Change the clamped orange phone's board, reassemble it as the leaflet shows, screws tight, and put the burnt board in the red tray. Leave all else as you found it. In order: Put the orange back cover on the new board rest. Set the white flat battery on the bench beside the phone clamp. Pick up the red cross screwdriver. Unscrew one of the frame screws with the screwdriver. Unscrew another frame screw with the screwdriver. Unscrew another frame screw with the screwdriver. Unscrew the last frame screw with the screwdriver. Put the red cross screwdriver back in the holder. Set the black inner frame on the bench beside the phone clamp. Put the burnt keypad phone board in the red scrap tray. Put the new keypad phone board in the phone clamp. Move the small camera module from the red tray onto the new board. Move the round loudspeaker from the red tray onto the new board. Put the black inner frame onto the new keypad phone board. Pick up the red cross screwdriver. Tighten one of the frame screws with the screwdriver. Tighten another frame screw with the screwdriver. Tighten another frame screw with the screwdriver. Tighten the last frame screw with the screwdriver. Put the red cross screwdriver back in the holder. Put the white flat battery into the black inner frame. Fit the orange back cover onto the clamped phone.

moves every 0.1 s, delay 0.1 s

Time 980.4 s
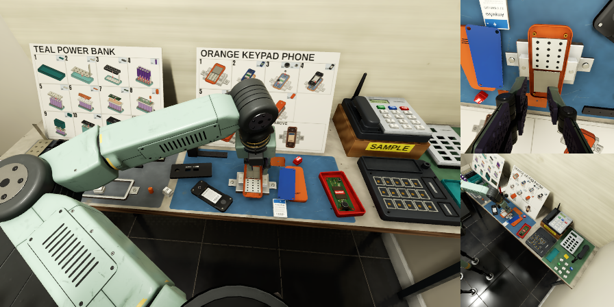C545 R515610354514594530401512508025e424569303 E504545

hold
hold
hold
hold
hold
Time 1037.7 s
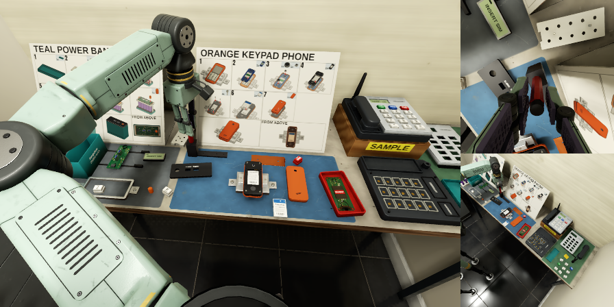C545 R468600383500600500547500588022e427555304 E504545

hold
R500499500
hold
R500497500
R500497500
R500497500
R500498500
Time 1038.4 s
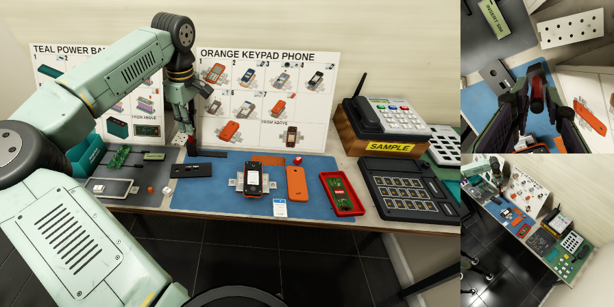C545 R468599383500600500547500588022e427555304 E504545

hold
hold
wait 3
R500502500
R499503500
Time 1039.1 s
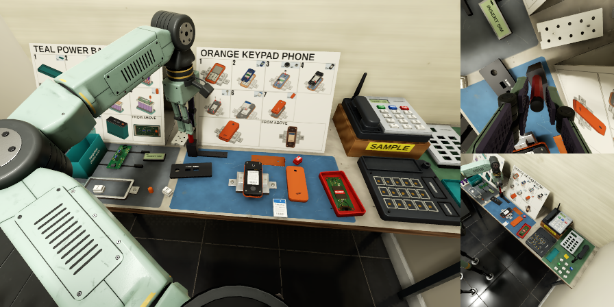C545 R468599383500600500547500588022e428554304 E504545

R499504500
R500503500
hold
hold
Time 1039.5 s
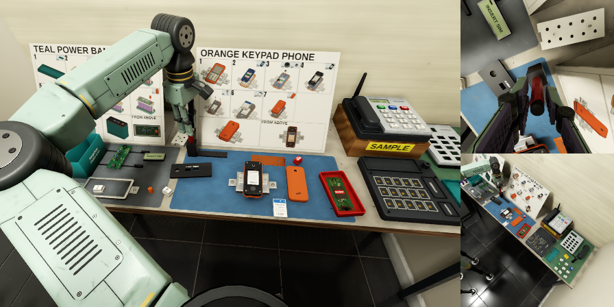C545 R468600383500600500547500588022e427555304 E504545

hold
R500500500500500500478
hold
hold
hold
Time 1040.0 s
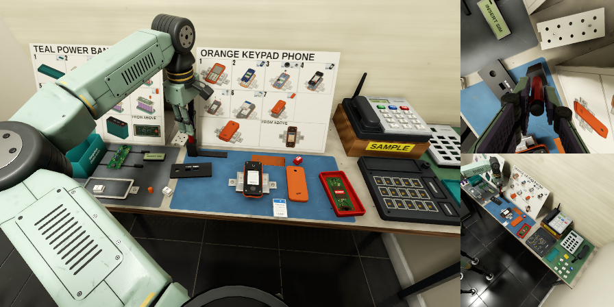C545 R468600383500600500547500588014e427555304 E504545

hold
hold
hold
hold
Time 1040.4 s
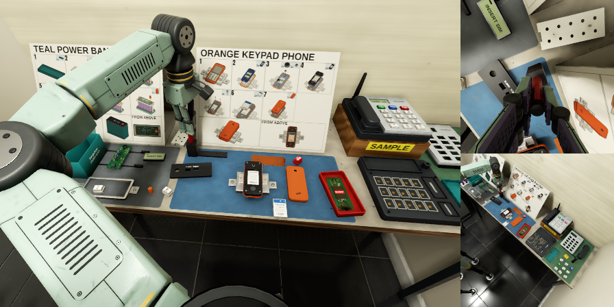C545 R468600383500600500547500588013e427555304 E504545

R500496500
R500491500
R500482500
R500476500
R501473499500499501500
